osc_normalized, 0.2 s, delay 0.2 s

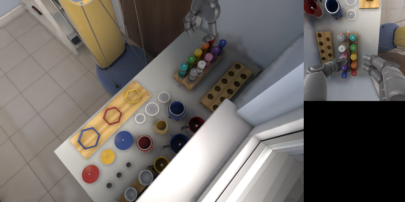R 655 31 1050, 0 -1 -100, -99 14 -1, 43, tips 0 -33 177, 15 32 178, -15 32 178. Base. Camera 866 -471 1655, -26 24 -94, 76 65 -4

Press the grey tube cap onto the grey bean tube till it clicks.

done
